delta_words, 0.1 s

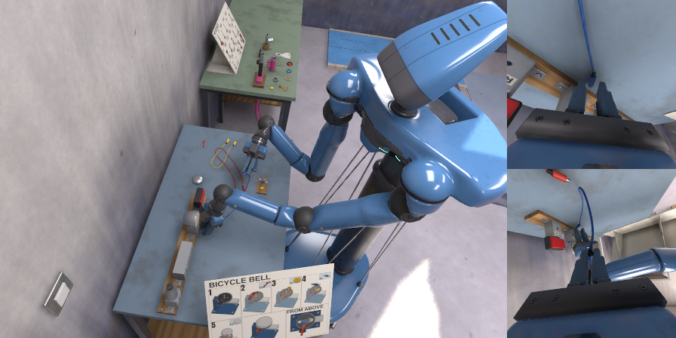R 54 1106 900, -34 53 -78, 92 0 -40, 10. L -104 1246 693, -30 94 -16, 47 0 -88, 23. Base. Camera 1281, 6 77 64, 100 -7 0

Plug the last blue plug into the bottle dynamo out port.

R right 0 close 10 L right 1 down 17 away 1 tipaway 0 B500500500
